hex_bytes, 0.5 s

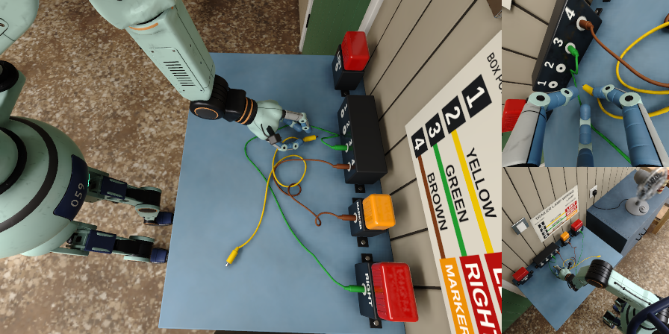R 128 594 346, 85 52 -3, -52 85 1, 26, tips 0 -21 147, 18 11 147, -18 10 147. Base. Camera 628, 0 92 39, 100 0 0

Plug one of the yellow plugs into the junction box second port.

80B80D8238177FF805D3A80081080A7EB7FD8038147F6803800800800
